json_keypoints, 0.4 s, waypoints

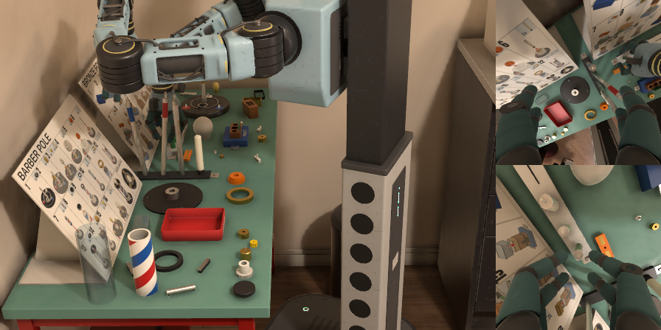R 506 -20 64, 0 0 -100, -100 9 0, 28, tips 19 -22 131, 19 22 131, -19 22 131, -19 -22 131. L 472 162 282, 0 0 -100, -10 -100 0, 112, tips 19 66 131, 19 -66 131, -19 -66 131, -19 66 131. Base. Camera -556 1457 906, 43 -77 -47, -89 -46 -5
{"right": {"points": [506.1, -20.1, 184.5, 529.8, -21.9, 64.4, 482.0, -17.3, 64.5], "thumb": [18.5, -22.0, 130.6], "index": [18.6, 22.1, 131.0], "middle": [-18.6, 21.7, 131.0], "ring": [-18.6, -22.1, 131.1]}, "left": {"points": [472.4, 162.2, 401.8, 465.9, 96.5, 281.8, 478.7, 227.6, 281.7], "thumb": [18.6, 66.1, 131.0], "index": [18.6, -66.1, 131.0], "middle": [-18.6, -66.1, 131.0], "ring": [-18.6, 65.9, 130.9]}, "base": [0.0, 0.0, 0.000]}

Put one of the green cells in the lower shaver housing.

{"right": {"points": [506.0, -20.1, 174.5, 529.8, -21.9, 54.4, 482.0, -17.3, 54.5], "index": [18.6, 21.6, 130.9], "middle": [-18.6, 21.8, 130.9], "ring": [-18.6, -22.2, 131.0]}, "left": {"points": [472.3, 161.7, 401.4, 466.9, 96.2, 281.3, 478.1, 227.4, 281.4], "index": [18.6, -66.2, 131.0], "ring": [-18.6, 66.7, 130.7]}, "base": [0.4, 0.0, 0.000]}
